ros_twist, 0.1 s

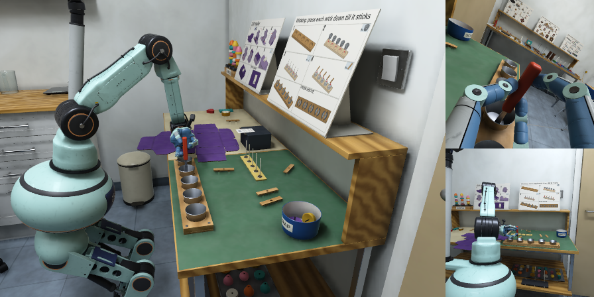R 323 -73 112, 1 -100 4, -100 -1 0, 26, tips 0 -11 147, 21 15 148, -22 15 148. Base. Camera 249 -1063 503, 19 91 -38, 98 -21 -1

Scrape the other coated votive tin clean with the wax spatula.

twist: {linear: {x: -0.088, y: -0.037, z: 0.000}, angular: {x: 0.00, y: 0.00, z: 0.00}}
gripper: {position: 0.012}
thumb: {thumb_x: 0.000, thumb_y: 0.000, thumb_z: 0.000}
index: {index_x: 0.000, index_y: 0.000, index_z: 0.000}
middle: {middle_x: 0.000, middle_y: 0.000, middle_z: 0.000}
cmd_vel: {linear: {x: 0.000, y: 0.000}, angular: {z: 0.00}}
